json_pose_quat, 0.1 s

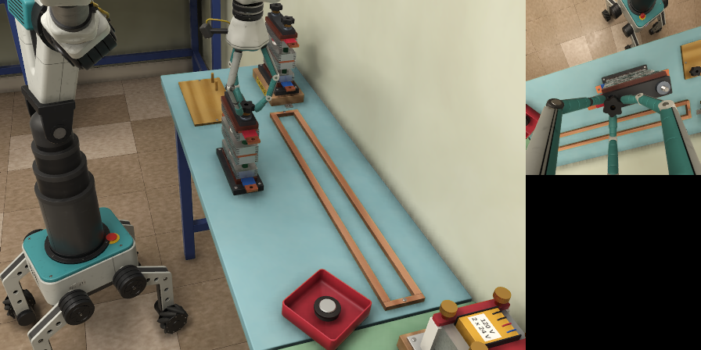R 300 -463 216, 0 0 -100, 92 40 0, 32, tips 0 -22 199, 18 11 199, -20 11 199. Camera -305 -1292 828, 49 62 -61, 80 -60 4
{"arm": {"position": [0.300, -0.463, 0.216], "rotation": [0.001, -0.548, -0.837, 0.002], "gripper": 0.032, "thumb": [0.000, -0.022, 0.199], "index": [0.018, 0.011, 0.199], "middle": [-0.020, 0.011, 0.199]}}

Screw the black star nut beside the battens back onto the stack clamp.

{"arm": {"position": [0.299, -0.462, 0.216], "rotation": [0.001, -0.504, -0.864, 0.001], "gripper": 0.033, "thumb": [0.000, -0.023, 0.199], "index": [0.019, 0.012, 0.199], "middle": [-0.021, 0.012, 0.199]}}
